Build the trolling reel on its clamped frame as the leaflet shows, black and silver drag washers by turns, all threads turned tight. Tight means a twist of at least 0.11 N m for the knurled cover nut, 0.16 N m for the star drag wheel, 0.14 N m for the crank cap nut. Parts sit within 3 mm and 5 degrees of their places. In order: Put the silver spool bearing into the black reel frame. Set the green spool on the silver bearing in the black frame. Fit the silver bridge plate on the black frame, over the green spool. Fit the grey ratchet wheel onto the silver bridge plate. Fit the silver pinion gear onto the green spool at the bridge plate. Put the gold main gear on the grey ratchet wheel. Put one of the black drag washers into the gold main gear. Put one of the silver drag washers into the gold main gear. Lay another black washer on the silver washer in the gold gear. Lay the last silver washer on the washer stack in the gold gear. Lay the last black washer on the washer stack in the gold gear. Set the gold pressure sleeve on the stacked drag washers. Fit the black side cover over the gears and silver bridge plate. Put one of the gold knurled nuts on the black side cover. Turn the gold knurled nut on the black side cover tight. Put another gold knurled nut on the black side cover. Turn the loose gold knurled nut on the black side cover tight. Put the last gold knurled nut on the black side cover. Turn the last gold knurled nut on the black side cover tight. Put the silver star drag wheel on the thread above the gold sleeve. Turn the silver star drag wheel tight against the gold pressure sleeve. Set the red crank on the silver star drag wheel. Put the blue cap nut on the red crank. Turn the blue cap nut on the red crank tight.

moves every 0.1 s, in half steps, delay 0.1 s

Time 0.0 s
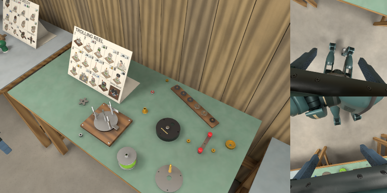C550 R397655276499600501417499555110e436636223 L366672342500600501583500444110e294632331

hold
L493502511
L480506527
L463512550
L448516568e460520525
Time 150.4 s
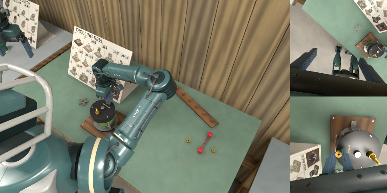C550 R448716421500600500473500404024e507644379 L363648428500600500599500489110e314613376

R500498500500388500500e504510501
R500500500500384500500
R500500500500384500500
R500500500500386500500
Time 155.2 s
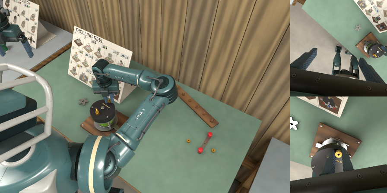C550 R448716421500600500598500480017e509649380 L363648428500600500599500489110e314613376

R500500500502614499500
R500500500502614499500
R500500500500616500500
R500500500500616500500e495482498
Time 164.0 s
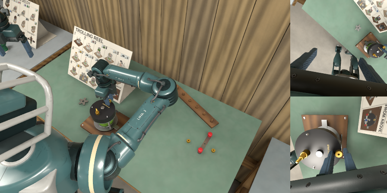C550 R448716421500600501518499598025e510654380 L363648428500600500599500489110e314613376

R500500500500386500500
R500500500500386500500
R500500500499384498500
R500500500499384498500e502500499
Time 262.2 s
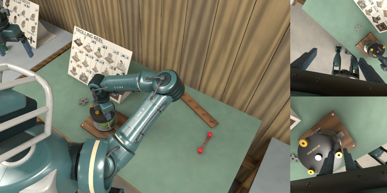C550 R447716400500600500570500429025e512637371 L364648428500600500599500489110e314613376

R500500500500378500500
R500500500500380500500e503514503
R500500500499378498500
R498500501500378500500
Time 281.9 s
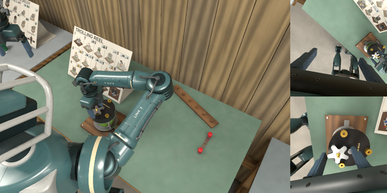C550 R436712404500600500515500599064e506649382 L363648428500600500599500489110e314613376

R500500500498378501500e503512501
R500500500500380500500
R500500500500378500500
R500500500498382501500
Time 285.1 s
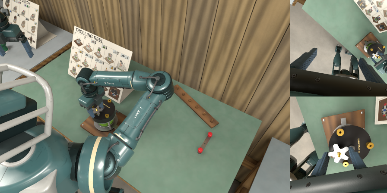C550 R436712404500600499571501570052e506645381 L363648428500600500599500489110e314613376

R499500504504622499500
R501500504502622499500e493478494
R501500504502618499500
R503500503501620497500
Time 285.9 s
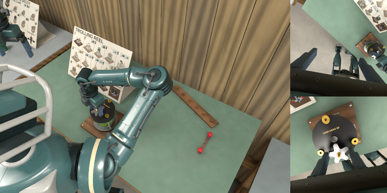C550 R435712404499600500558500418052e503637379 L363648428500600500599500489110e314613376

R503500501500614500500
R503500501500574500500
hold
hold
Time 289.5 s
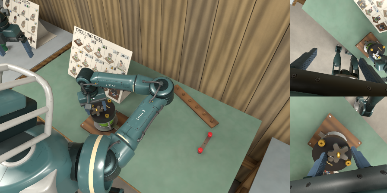C550 R436712404500600500405500469064e507655383 L363648428500600500599500489110e314613376

R500500500500548500484e497488499
R500500500500596500500
R500500500500616500500
R498500501501618502500
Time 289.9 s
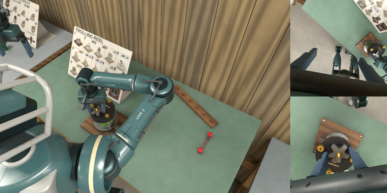C550 R436712404501600500403501523051e507653382 L364648428500600500599500489110e314613376

R496500499501616502500e497482497
R496500501501616502500
R496500501501616502494
R497500503503618501500
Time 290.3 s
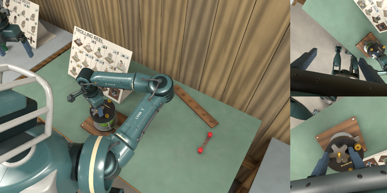C550 R436712404500600499452501588051e507651382 L364648428500600500599500489110e314613376

R497500503502618499500
R498500505502616499500e495480498
R498500505503618501500
R498500505504616501500
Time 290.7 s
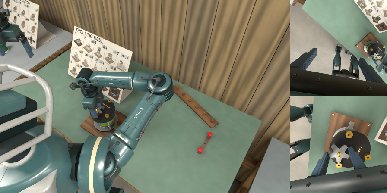C550 R436712403500600499534501594051e506647381 L363648428500600500599500489110e314613376

R500500506504618499500
R500500506502618499500e495482498
R502500506502618499500
R502500506504616499500
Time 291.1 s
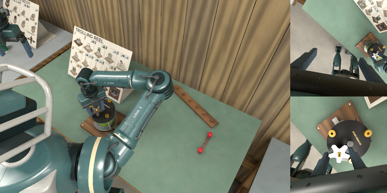C550 R435712404499600499593501535051e505644381 L363648428500600500599500489110e314613376

R504500505501616497500e492478496
R504502505501616497500
R504502505501618497500
R505502502501618497500
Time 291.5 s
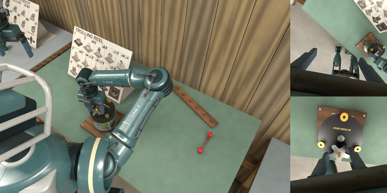C550 R435712404499600500589501454051e504641380 L363648428500600500599500489110e314613376

R505502502499618498500e491474493
R504502501499618498500
R504502501501616497500
R504502499499608498500
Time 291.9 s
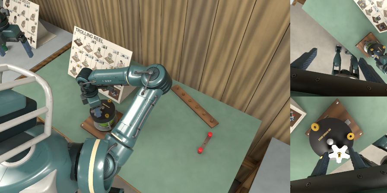C550 R435712404499600500524500403051e502636379 L363648428500600500599500489110e314613376

R504502499499570498500
hold
hold
hold
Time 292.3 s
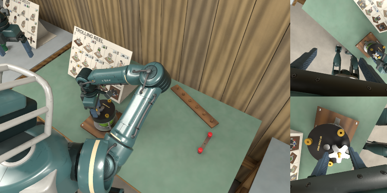C550 R435712404500600500493500400051e502634378 L363648428500600500599500489110e314613376

R504502499500498500513
R503502497500488500500
R500500500500452500500
R498500501499412498500
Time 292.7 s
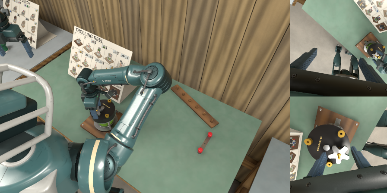C550 R436713404500600500507500400064e502635378 L364648428500600500599500489110e314613376

R500500500497390499500
R500500500498386501500e508520505
R500500500500386500500
R500500500500386500500
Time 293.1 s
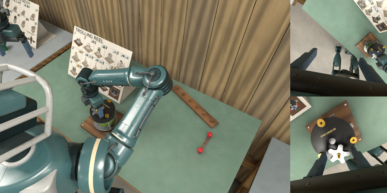C550 R436713404500600500578500437064e504640380 L364648428500600500599500489110e314613376

R500500500500384500500
R500500500498384501500e505514502
R500500500498384501500
R498500501500384500500
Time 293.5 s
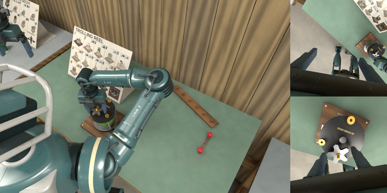C550 R436713404500600499599500516064e505643381 L363648428500600500599500489110e314613376

R500500500501386502500
R500500500500384500500e505514502
R500500500500384500500
R500500500500382500500
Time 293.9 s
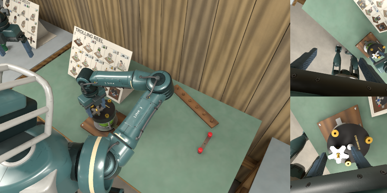C550 R436713404500600500554500584064e506647381 L364648428500600500599500489110e314613376

R500500500498384501500
R500500500498384501500e501510502
R500500500500384500500
R500500500500386500500
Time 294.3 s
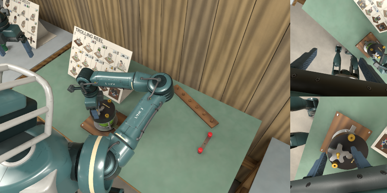C550 R436713404500600500472500596064e507650382 L363648428500600500599500489110e314613376

R500500500500386500500
R500500500500384500500e501510502
R500500500500382500500
R500500500498384501500
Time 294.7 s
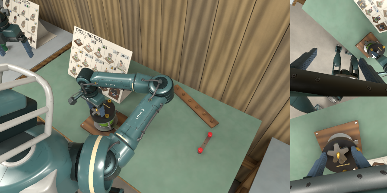C550 R436713404500600500410500544064e507653382 L363648428500600500599500489110e314613376

R500500500498384501500
R500500500500392500500e499508503
R500500500500430500500
R500500500500474500500
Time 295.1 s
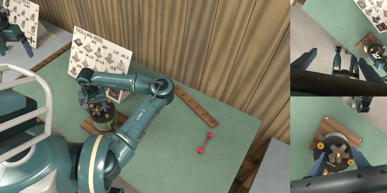C550 R436712404500600500403500474064e507655382 L363648428500600500599500489110e314613376

hold
hold
R500500500500548500484
R500500500500594500500
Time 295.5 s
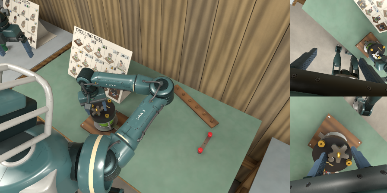C550 R436713404500600500401500484061e507655382 L363648428500600500599500489110e314613376

R500500500502614499500e497486499
R500500500502614499500
R500500500500616500493e497482497
R498500501500614500500
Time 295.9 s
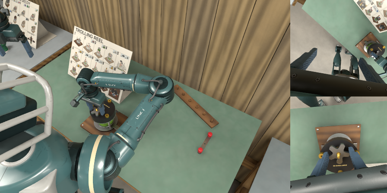C550 R436713404500600500422500562052e507652382 L363648428500600500599500489110e314613376

R498500501500616500500
R498500501500616500500
R498500501500616500500e497482497
R498500501500614500500
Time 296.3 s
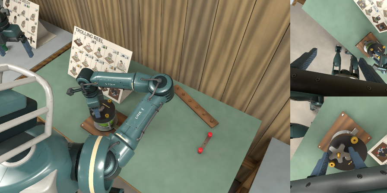C550 R436713404500600500495500600052e506649382 L364648428500600500599500489110e314613376

R499500503500614500500
R499500503502614499500
R499500503502614499500
R499500503502616499500e495480498
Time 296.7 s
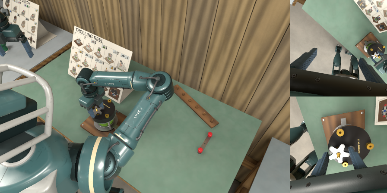C550 R436713404500600499570500571052e506647381 L363648428500600500599500489110e314613376

R499500503502616499500
R499500504502616499500
R499500504502614499500e494480496
R501500504502616499500
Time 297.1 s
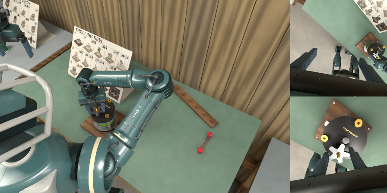C550 R436713404499600499600501496052e505643380 L363648428500600500599500489110e314613376

R501500504502616499500
R501500504501616497500
R501500504501614497500e490478497
R503500503501614497500
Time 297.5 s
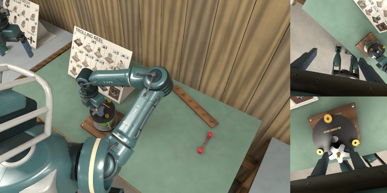C550 R435713404499600500563500423052e504639380 L363648428500600500599500489110e314613376

R503500503501614497500e489472493
R503502503500608500500
R503502501500570500500
R503500501499528498500
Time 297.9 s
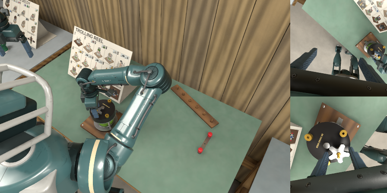C550 R435713404499600500498500400052e502635378 L363648428500600500599500489110e314613376

hold
hold
R503500501500496500512
R503500501500488500500
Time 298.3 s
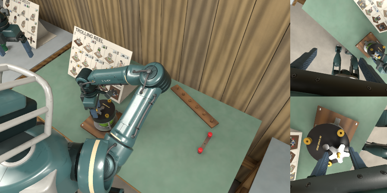C550 R435713404500600500496500400052e502635378 L363648428500600500599500489110e314613376

R503500501500452500500
R500502500500412500500
R500500500500390500500
R500500500500384500500e506518504
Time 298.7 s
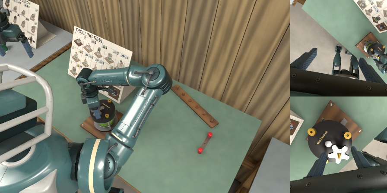C550 R436713404500600500548500412064e503638379 L363648428500600500599500489110e314613376

R500500500500384500500
R500500500500384500500
R500500500500386500500
R500500500500386500500e504516505
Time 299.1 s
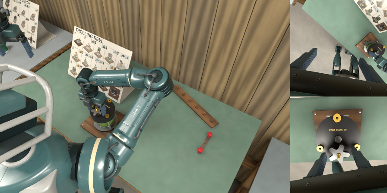C550 R436713404500600500597500478064e505642380 L363648428500600500599500489110e314613376

R500500500500384500500
R500500500500384500500
R500502500498384501500
R500500500500384500500e501512502
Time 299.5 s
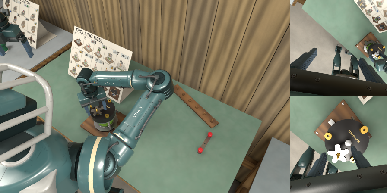C550 R436713404500600500582500558064e506646381 L363648428500600500599500489110e314613376

R500500500500384500500
R500500500500384500500
R500500500500384500500
R500500500500382500500e501508502
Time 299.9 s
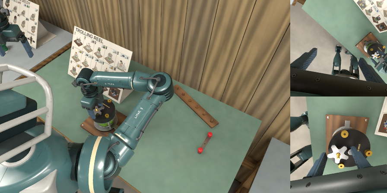C550 R436713404500600500511500599064e506650382 L363648428500600500599500489110e314613376

R500500500500384500500
R498500501498384501500
R500500500498386501500
R500500500500386500500
